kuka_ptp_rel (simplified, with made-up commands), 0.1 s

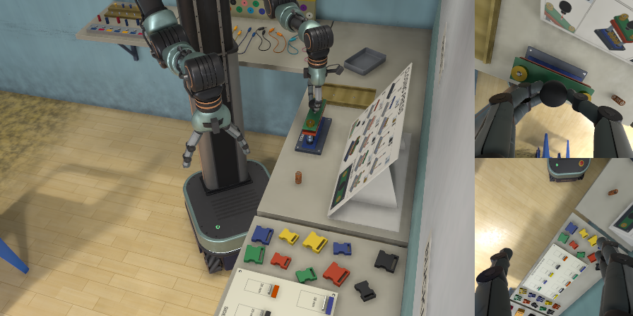R joints 45 -8 67 -6 -112 -87, 620 -171 322, 0 0 -100, 0 100 0, 126, tips 0 -75 146, 12 74 147, -12 74 147. L joints -19 2 119 2 -99 164, 311 244 145, 0 0 -100, 96 -29 0, 33, tips 0 26 145, 12 -23 146, -12 -25 146. Torso joints 901. Base. Camera 1472 -334 1102, -71 18 -68, 31 95 -8

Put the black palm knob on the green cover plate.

L: PTP_REL {A1 -0.04, A2 0.00, A3 -0.66, A4 0.00, A5 0.70, A6 -0.02}
L: GRIP(18.2)
